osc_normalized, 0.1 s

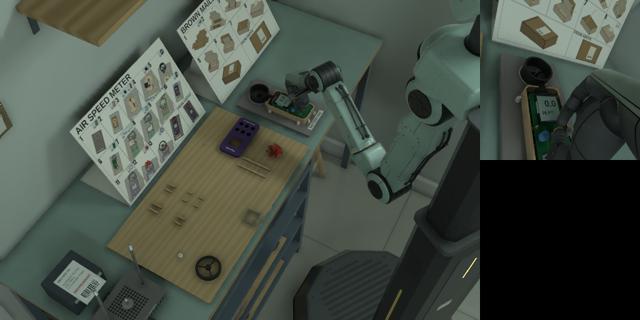R 564 34 834, -1 0 -100, 99 -11 -1, 0, tips 22 42 129, 25 67 131, 8 53 80, -13 50 72. Base. Camera -491 780 2288, 52 -27 -81, -47 -88 -1

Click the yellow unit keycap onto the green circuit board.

[-0.002, -0.005, -0.013, -0.017, -0.005, 0.000, 1.00, 0.000, 0.000, 0.000, 0.000, 0.000, 0.000, 0.000, 0.000, 0.000, 0.000, 0.000, 0.000, 0.000, 0.000, 0.000]
